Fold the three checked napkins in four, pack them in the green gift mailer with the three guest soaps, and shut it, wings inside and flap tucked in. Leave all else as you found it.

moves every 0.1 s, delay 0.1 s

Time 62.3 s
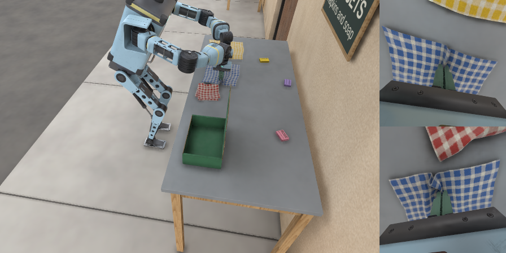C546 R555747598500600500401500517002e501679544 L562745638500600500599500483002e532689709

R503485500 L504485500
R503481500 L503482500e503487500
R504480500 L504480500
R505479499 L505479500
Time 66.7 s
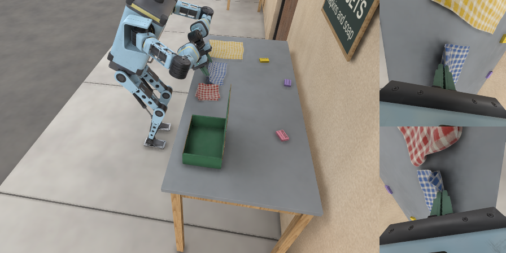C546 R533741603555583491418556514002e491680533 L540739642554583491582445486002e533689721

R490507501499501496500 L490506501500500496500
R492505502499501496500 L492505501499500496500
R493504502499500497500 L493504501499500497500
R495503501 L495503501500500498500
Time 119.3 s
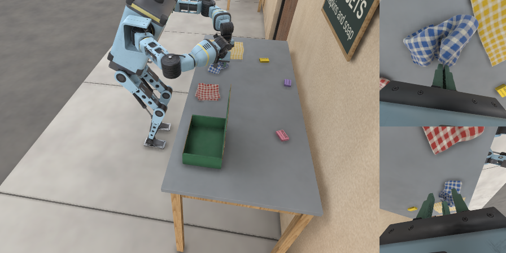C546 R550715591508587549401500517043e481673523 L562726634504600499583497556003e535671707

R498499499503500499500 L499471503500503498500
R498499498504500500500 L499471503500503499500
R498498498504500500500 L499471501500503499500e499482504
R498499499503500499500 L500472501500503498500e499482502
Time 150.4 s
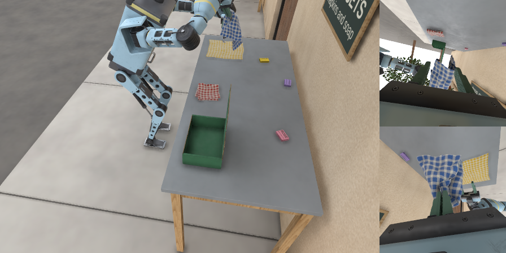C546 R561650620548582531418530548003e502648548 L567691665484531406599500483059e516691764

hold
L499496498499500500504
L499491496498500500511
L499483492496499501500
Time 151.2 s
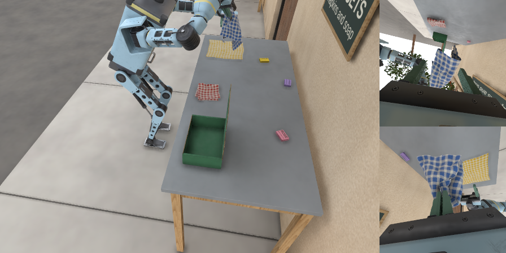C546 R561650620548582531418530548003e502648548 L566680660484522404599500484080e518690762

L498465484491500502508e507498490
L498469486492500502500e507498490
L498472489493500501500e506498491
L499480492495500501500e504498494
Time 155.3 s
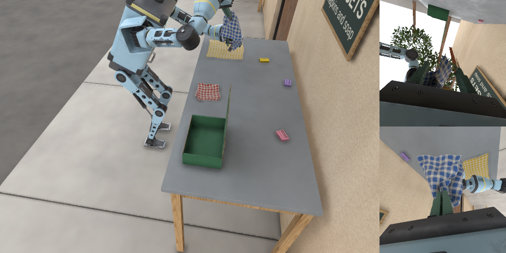C546 R561650620548582531418530548003e502647548 L573697624483486402599500483065e521713726

L497502479
L497501482500500500495
L498500487e502498493
L499500492e502498497
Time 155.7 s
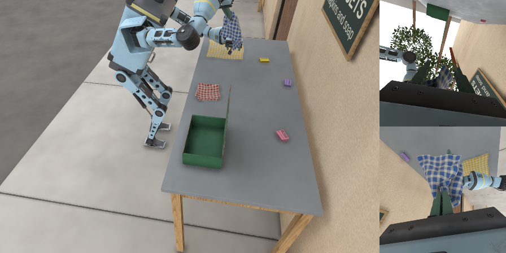C546 R561650620548582531418530548003e502647548 L572698615483486402599500483060e521714719

L499500497e501499499
hold
hold
L500501500500500500488
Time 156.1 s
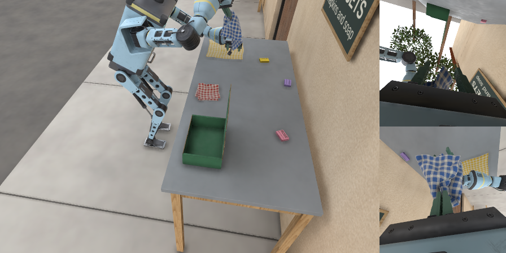C546 R561650620548582531418530548003e502647548 L571698614483486402599500483060e522713718

hold
hold
hold
L500500500500500500488
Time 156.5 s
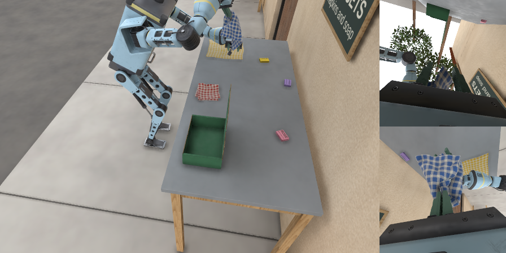C546 R561650620548582531418530548003e502648548 L571698614483486402599500483048e522713718

hold
L500500500500500500488
hold
hold
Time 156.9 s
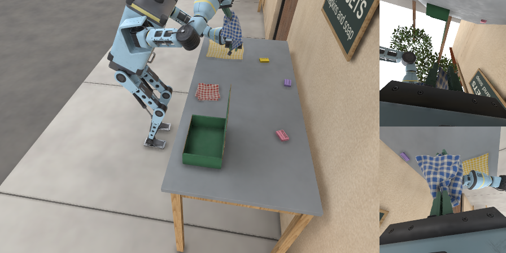C546 R561650620548582531418530548003e502648548 L571698614483486402599500483024e522713718

hold
L500500500500500500490
L500500500500500500490
L500500500500500500497
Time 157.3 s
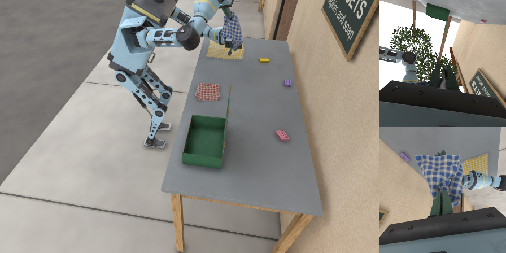C546 R561650620548582531418530548003e502648548 L571698614483486402599500483014e522713718

hold
hold
L500500500500500500508
hold
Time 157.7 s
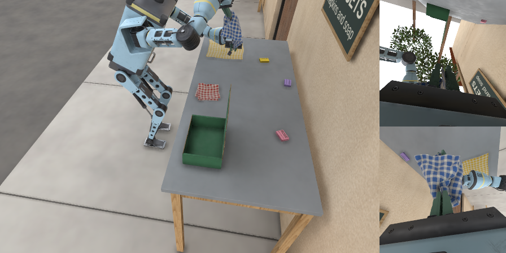C546 R561650620548582531418530548003e502648548 L571698614483486402599500483011e522713718

hold
L500500500500500500494
L500500500500500500494
hold
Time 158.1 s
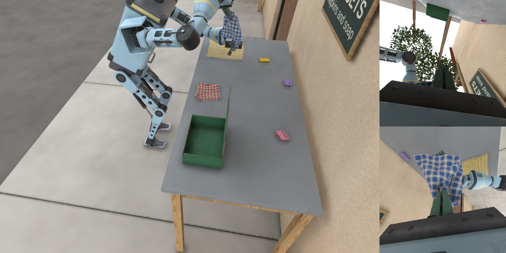C546 R561650620548582531418530548003e502648548 L571698614483486402599500483002e522713718

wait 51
R499503498501499500500 L500497502501500500500
R499506495502498500500 L500494505503500500500
R498510491504497500500 L501490510505500499500
R497515488506496501500 L500487514506500499500
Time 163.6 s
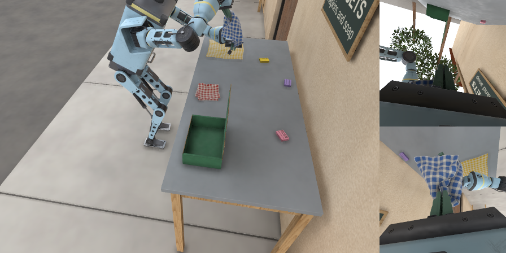C546 R561652619548582533417530547003e501649546 L571697615483488402599500483002e522712720

R497518485507496501500 L500483516508500499500
R497519484508495501500 L500481517510500498500
R496519484508494501500 L501480518510500498500
R496518484508494502500 L500480517510500498500e509472521
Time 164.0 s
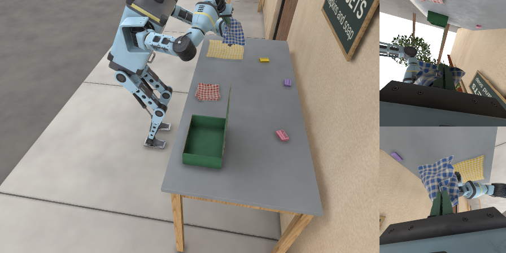C546 R560659613544578544414524545003e497659538 L571690621483501401599500483002e526705729

R497516486509494502500 L499481515510500498500
R497514487509494501500e484518485 L500481514510500499500
R497514488508495501500 L500482512510500499500
R498511489508495501500 L498482510510501498500
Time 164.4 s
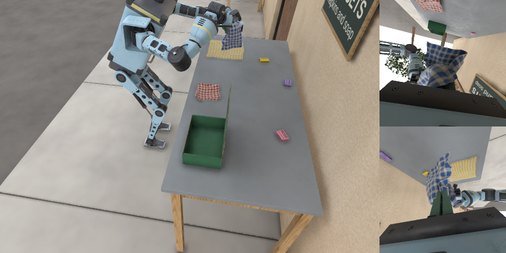C546 R558667607538572558409516539003e490668530 L571681628484516403599500484002e529693737

R498510491509494501500 L498484508510501498500
R498508492509494501510 L499483507510500498500
R498507493507495501507 L498482505508500499500
R499504494506496500509 L497482503506500499500
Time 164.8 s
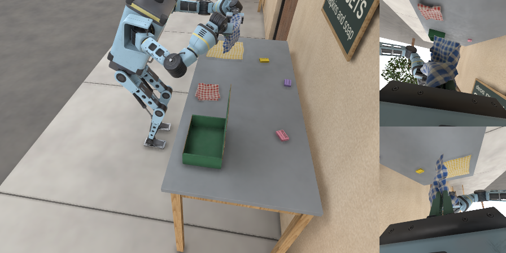C546 R557671602531565570406510533012e485675527 L570674632484532406599500484002e531682740

R500503495505497500500 L497483503506500499500
R500503495505497500514 L497484503506500499500
R499503496505497500500 L497484502505500499500e502481500
R499503496505497500511 L497484501504500499500e502481499
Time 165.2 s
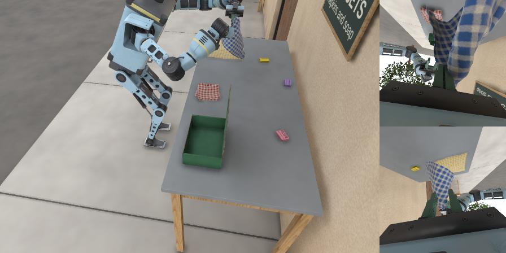C546 R557673600527558577404507528032e483679526 L569666634485541410599500484002e532674739

R499503495506497500500 L498484501504500499500
R499503495507497499507 L497485501504501499500
R498506494509497499500 L497486501504500500500
R498506494510497499508e491512497 L498485501503500500500
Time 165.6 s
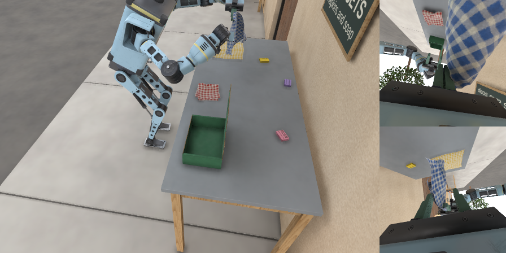C546 R556674598523551583403505524050e482683525 L568660634485547413599500483002e533666739

R497507494511498499500e488513496 L498486501503500500500
R497508493512498499507 L498486501503500499500
R496510492512498499500 L498487500503500499500
R495512492511498499508 L498487500503500500500
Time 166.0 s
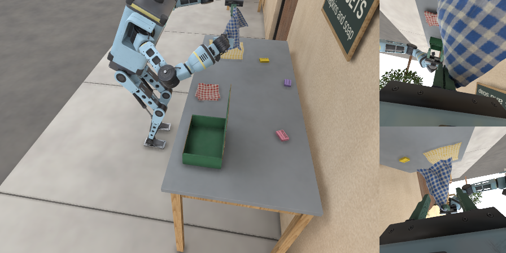C546 R555677595521536591402502521065e477690524 L567653635486551415599500484002e533661737

R495513492511498498500 L498488500503500500500
R495513491511498498505 L498488500503500499500
R495513492511498499500 L498490500502500499500
R495511493509498499500 L499491500502500500500
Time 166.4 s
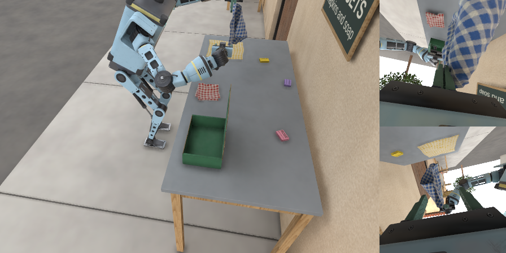C546 R553683591519519596402501519078e471698524 L566648635486555418599500484002e533656735

R496508495506499499500 L500494500
R498505497504499500500 L499496499501500500500
R499503499
R500500500500500500503
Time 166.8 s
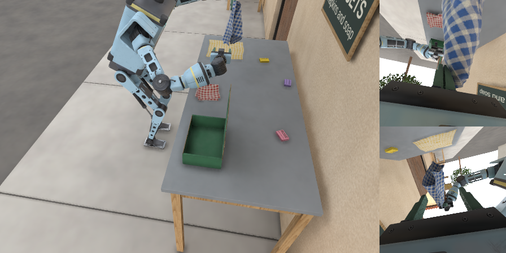C546 R551687589517509598401500517078e468703525 L565645635486557419599500484002e533653733

R500500500
hold
hold
hold
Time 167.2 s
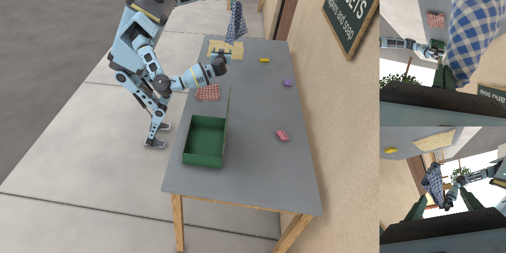C546 R551687589517509598401500517081e468703525 L565645635486557419599500484002e533653733

hold
hold
hold
hold
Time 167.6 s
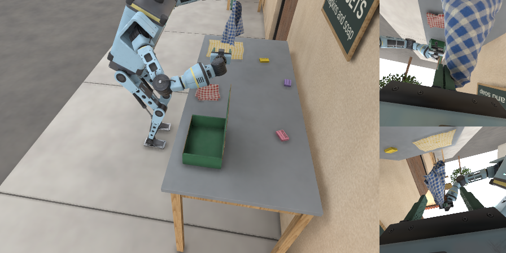C546 R551687589517509598401500517081e468703525 L565645635486557419599500484002e533653733

hold
hold
hold
hold
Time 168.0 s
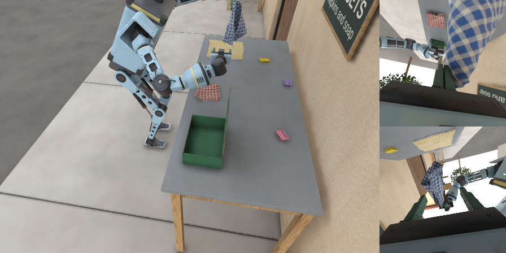C546 R551687589517509598401500517081e468703525 L565645635486557419599500484002e533653733

hold
hold
hold
hold
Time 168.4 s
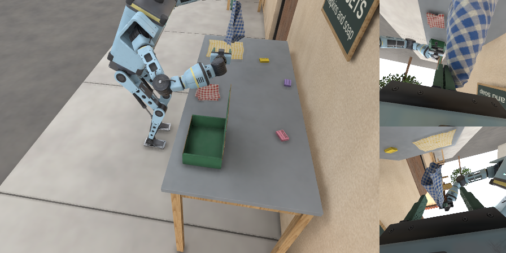C546 R551687589517509598401500517081e468703525 L565645635486557419599500484002e533653733

hold
hold
hold
hold
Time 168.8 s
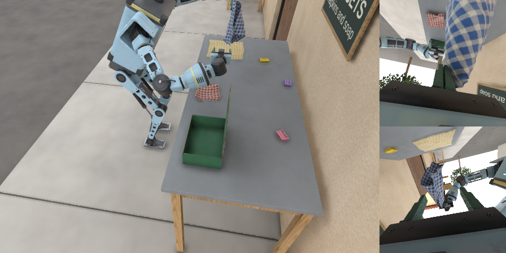C546 R551687589517509598401500517081e468703525 L565645635486557419599500484002e533653733

hold
hold
hold
hold
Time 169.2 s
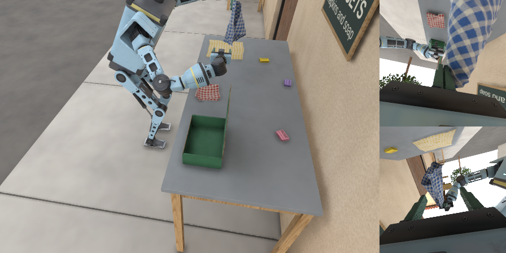C546 R551687589517509598401500517081e468703525 L565645635486557419599500484002e533653733

hold
hold
hold
hold
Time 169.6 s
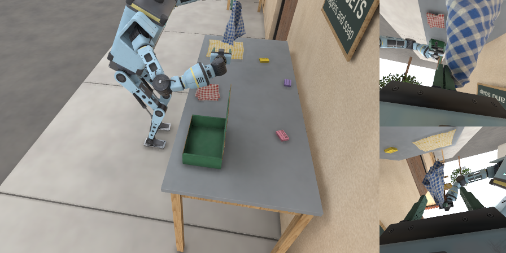C546 R551687589517509598401500517081e468703525 L565645635486557419599500484002e533653733

hold
hold
hold
hold
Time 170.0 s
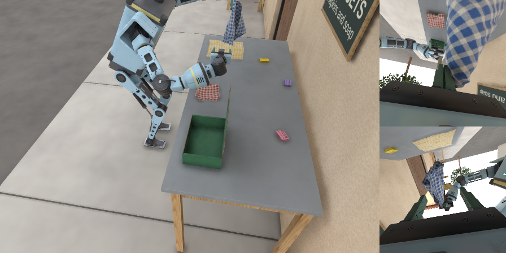C546 R551687589517509598401500517081e468703525 L565645635486557419599500484002e533653733

hold
hold
hold
hold
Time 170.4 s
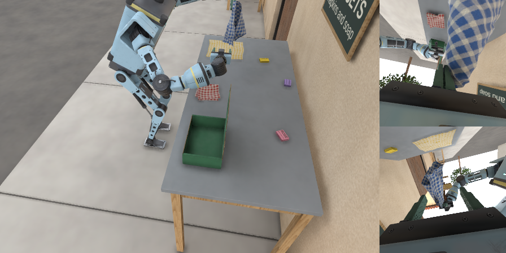C546 R551687589517509598401500517081e468703525 L565645635486557419599500484002e533653733

hold
hold
hold
hold
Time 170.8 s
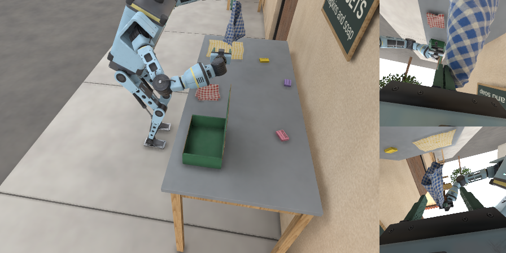C546 R551687589517509598401500517081e468703525 L565645635486557419599500484002e533653733

hold
hold
hold
hold
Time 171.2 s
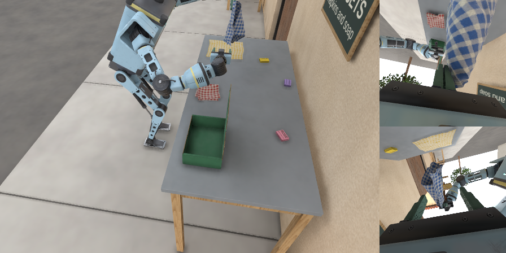C546 R551687589517509598401500517081e468703525 L565645635486557419599500484002e533653733

hold
hold
hold
hold
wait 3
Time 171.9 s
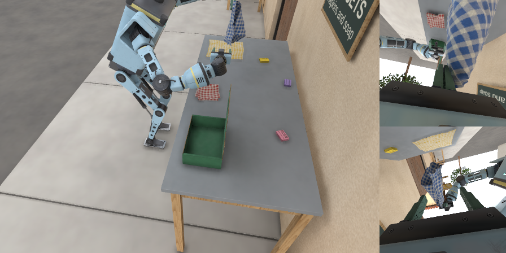C546 R551687589517509598401500517081e468703525 L565645635486557419599500484002e533653733

hold
hold
hold
hold
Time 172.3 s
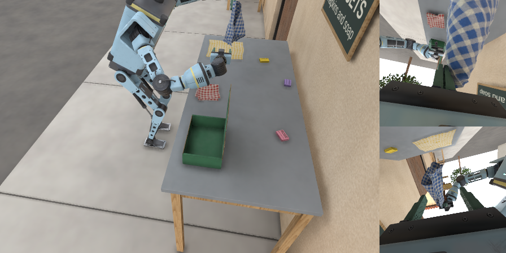C546 R551687589517509598401500517081e468703525 L565645635486557419599500484002e533653733

hold
hold
hold
hold
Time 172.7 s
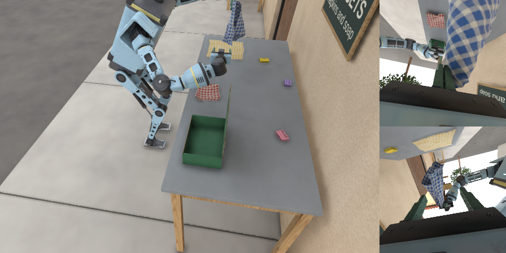C546 R551687589517509598401500517081e468703525 L565645635486557419599500484002e533653733

hold
hold
hold
hold
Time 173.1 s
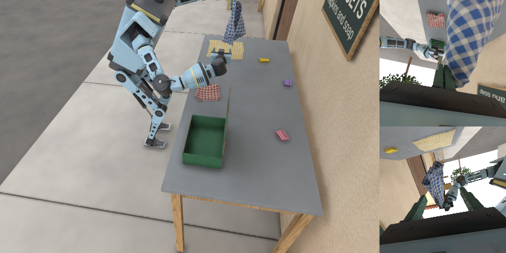C546 R551687589517509598401500517081e468703525 L565645635486557419599500484002e533653733

hold
hold
hold
R501502504501500500500
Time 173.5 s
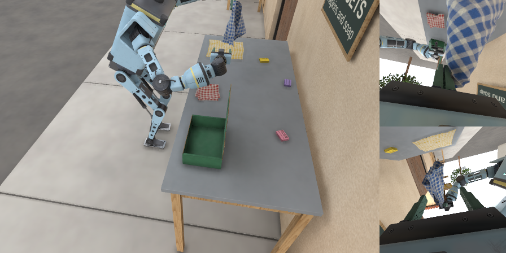C546 R551687589517509598401500517081e468703525 L565645635486557419599500484002e533653733

R502505509
R504509517502500500500e504506505
R506512524503500500500
R507514529503500499500
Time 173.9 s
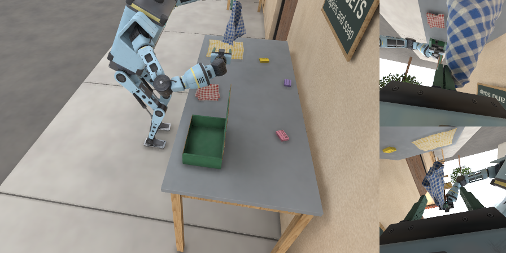C546 R552689593517507598401500517081e469705526 L565645635486557419599500484002e533653733

R507516530503500499500
R507516529503500500500
R506514526503500500500
R505510520
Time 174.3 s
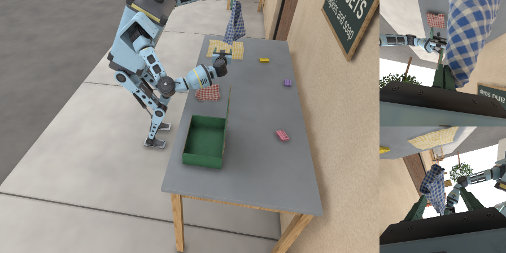C546 R555696606516502599401500516081e473712533 L565645635486557419599500484002e533653733

R503506512501501500500e503503505
R501502505
hold
hold
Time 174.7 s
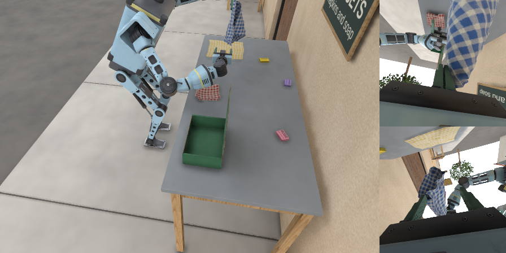C546 R556699612517500599401500517081e475714536 L565645635486557419599500484002e533653733

hold
R504499500500500500497
R508498500501500499491
R514497500
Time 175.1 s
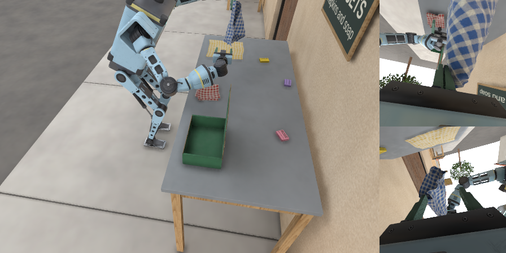C546 R557698612517500599401500517072e475714536 L565645635486557419599500484002e533653733

R519495501501499500495
R521495501502500500500
R520495501502500500497
R515496500
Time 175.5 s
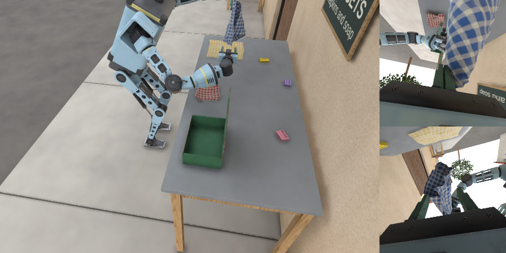C546 R565697612517497599401500517064e482713541 L565645635486557419599500484002e533653733

R510497500
hold
R501500500
hold
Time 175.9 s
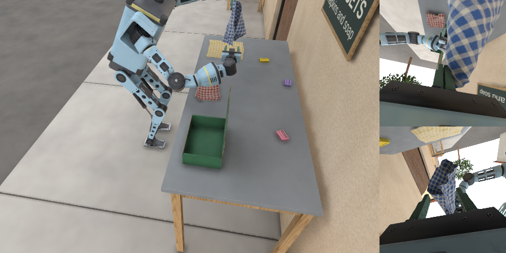C546 R569695612516497599401500516064e486712544 L565645635486557419599500484002e533653733

hold
hold
hold
hold
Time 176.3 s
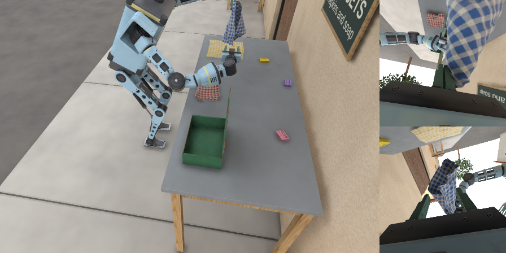C546 R569695612516497599401500516064e486712544 L565645635486557419599500484002e533653733

hold
L499501501500501500500
R499501500500498500500 L497501501500502500500
R497502501500496500500 L495502500500503500500
R496502501500495499500 L492504500500505500500
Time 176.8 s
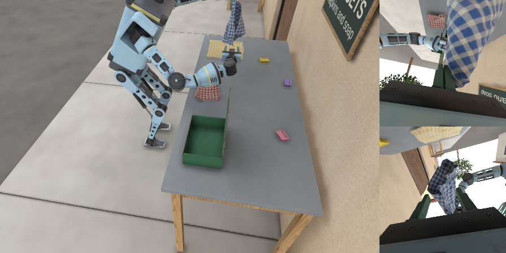C546 R569696612514497599401500514064e486711544 L564645635485557419598500482002e533653733

R495503501500494499500 L490506500500506500500e500501502
R495503501500493500500e506495502 L489506501500506500500
R494503502500493500500 L488505501500507500500
R494502501499493500500 L488505501500507500500
